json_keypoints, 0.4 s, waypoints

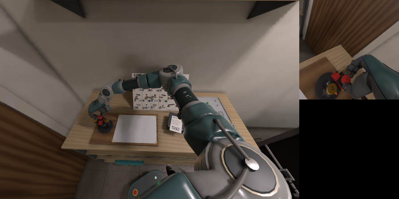R 560 80 151, 1 7 -100, 21 97 7, 18, tips 14 31 124, 24 63 125, 6 63 125, -10 41 58, -22 41 52. Base. Head -29 50. Camera 121 -41 705, 56 -31 -77, -49 -87 0
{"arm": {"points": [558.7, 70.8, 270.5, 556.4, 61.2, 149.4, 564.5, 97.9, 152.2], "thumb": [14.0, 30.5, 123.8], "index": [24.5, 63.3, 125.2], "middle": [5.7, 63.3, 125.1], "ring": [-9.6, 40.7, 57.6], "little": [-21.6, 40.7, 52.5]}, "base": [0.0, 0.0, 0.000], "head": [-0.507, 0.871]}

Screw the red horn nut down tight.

{"arm": {"points": [555.2, 72.2, 267.9, 553.5, 69.2, 147.5, 566.0, 88.2, 148.9], "thumb": [16.2, 44.0, 120.3], "index": [23.0, 56.4, 123.2], "middle": [5.5, 56.6, 123.0], "ring": [-10.6, 42.2, 56.0], "little": [-21.5, 41.7, 50.7]}, "head": [-0.506, 0.872]}
